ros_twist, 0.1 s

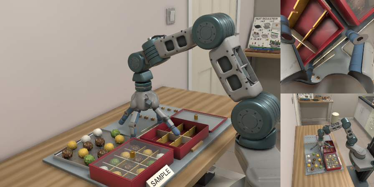R 542 -142 39, -6 0 -100, 100 0 -6, 160, tips 0 -126 136, 83 0 157, 0 124 137, -85 0 157. Base. Camera -88 697 520, 59 -75 -30, -80 -60 -5

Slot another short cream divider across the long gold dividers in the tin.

twist: {linear: {x: 0.000, y: 0.000, z: 0.000}, angular: {x: 0.00, y: 0.00, z: 0.00}}
gripper: {position: 0.160}
thumb: {thumb_x: 0.000, thumb_y: 0.000, thumb_z: 0.000}
index: {index_x: -0.015, index_y: 0.000, index_z: 0.000}
middle: {middle_x: 0.000, middle_y: 0.000, middle_z: 0.000}
ring: {ring_x: 0.026, ring_y: 0.000, ring_z: 0.005}
cmd_vel: {linear: {x: 0.000, y: 0.000}, angular: {z: 0.00}}
